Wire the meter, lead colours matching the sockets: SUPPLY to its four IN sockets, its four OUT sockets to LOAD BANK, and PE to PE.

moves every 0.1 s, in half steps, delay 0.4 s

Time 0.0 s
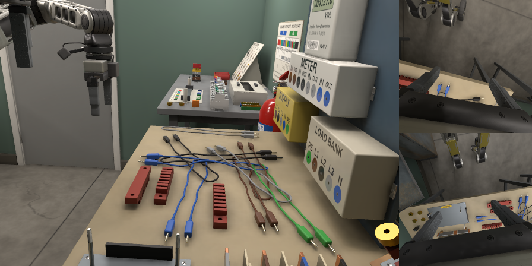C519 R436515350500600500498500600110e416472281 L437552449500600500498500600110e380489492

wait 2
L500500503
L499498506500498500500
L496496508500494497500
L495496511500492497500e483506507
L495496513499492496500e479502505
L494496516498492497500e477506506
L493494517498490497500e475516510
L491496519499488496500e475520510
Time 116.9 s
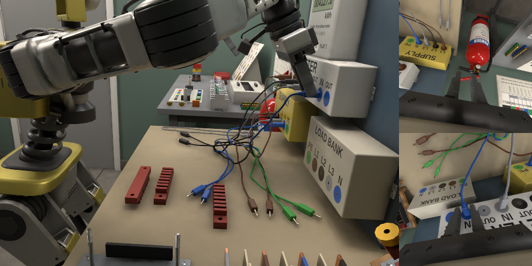C519 R558528404548588498504500600021e493499348 L534518524564577498504500600021e443499564

R409508476503548515486e484484484
R413520474506554515500e477474482
R425532474507556517500e477474485
R446540479508556514500e481476491
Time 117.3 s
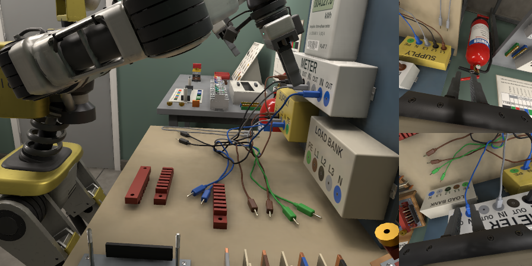C519 R548522404546589495510500599021e491495346 L534518524564577498504500600021e443499564

R463542482506556513500e489486495
R473546482507556510500
R478552483507556507500
R481554484507556507500
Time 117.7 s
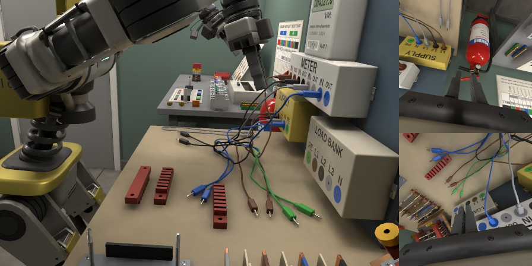C519 R530526398531594484547500588004e486490342 L534518524564577498504500600021e443499564

R484550487508554504500
R486540490507542503500
R491528494506530501500
R495514496503516500500
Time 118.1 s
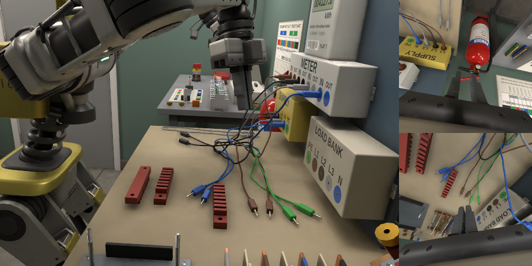C519 R524537395517596479579500561004e485491341 L534518524564577498504500600021e443499564

R499504498
hold
hold
R508512494493502497500
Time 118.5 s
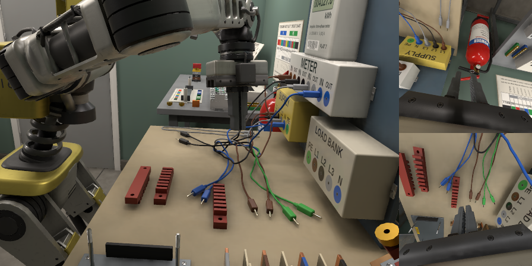C519 R521545392507598480594500533004e486495338 L534518524564577498504500600021e443499564

R516522488485506496500
R521528485482508496500
R521528485479508495500e516498523
R520530483479508495500e517500524
R520528483479506495500e517502524
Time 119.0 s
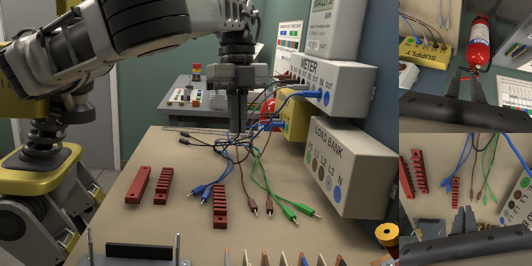C519 R521547392507597478595500530004e486495339 L534518524564577498504500600021e443499564

R518530484479506495500
R518532484478508493500
R513552484477510495500
R509570481474510494500
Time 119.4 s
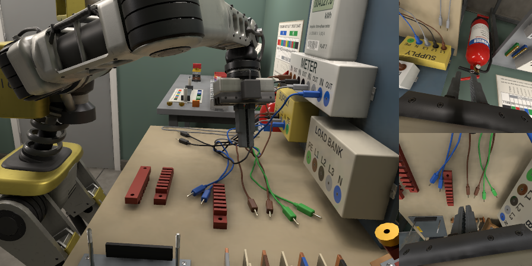C519 R526553388509593463597500524004e490496344 L534518524564577498504500600021e443499564

R503568483475508496500
R502552489482506498500
R501528494492504499500
hold
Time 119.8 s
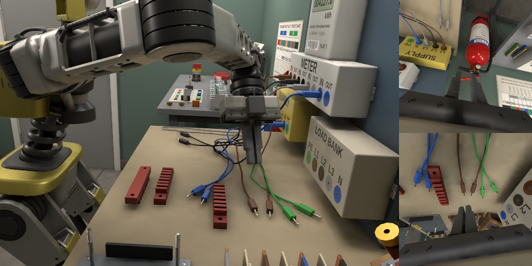C519 R529562385509585448598500518004e494498350 L534518524564577498504500600021e443499564

R498500501
hold
hold
hold
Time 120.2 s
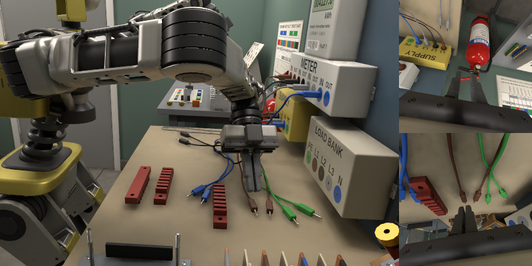C519 R530573382508577436599501513004e498505356 L534518524564577498504500600021e443499564

R500508500500504500518
R501518502500508500500
R500526503e506510513
R501526502
R500524500
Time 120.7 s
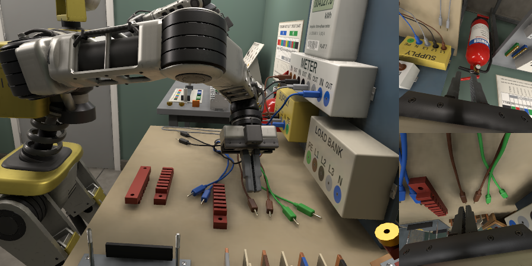C519 R530573382508577436599500513004e498505355 L534518524564577498504500600021e443499564

R500520500
R500510500
hold
R500500500500500500479
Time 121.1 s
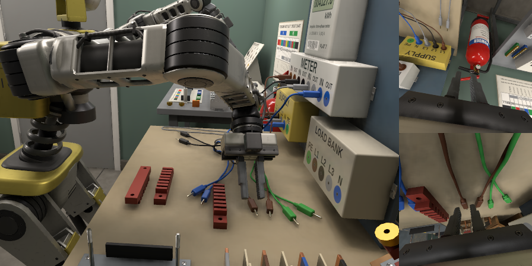C519 R530578382506577436600500509022e499507357 L534518524564577498504500600021e443499564

hold
hold
hold
hold
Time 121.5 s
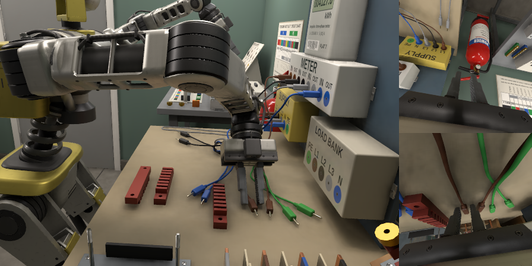C519 R530580382506577436600500509022e500508358 L534518524564577498504500600021e443499564

hold
R497480517500498500500
R496460532500494500500
R495446535500488500500
R493440525500480500500e493448510
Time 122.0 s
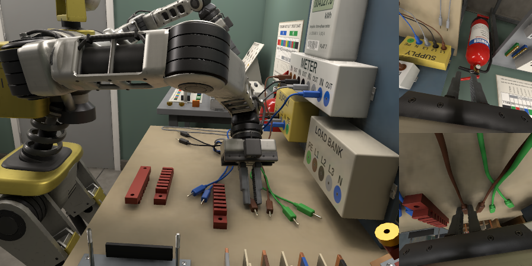C519 R530580382506577436600500509012e500508358 L534518524564577498504500600021e443499564

R489426520500472500500e482426503
R486414515500468500500e474426494
R485408513498466501500e466422490
R485406513498464501500e460424489
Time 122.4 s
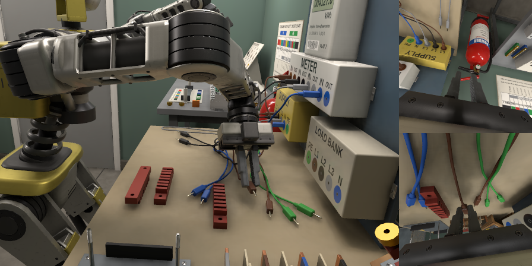C519 R529572388510577437599500516012e500505360 L534518524564577498504500600021e443499564

R484404516500464500500e455426488
R486408518500466500500e450430489
R489416525500466500500e458446493
R491426536500464500500
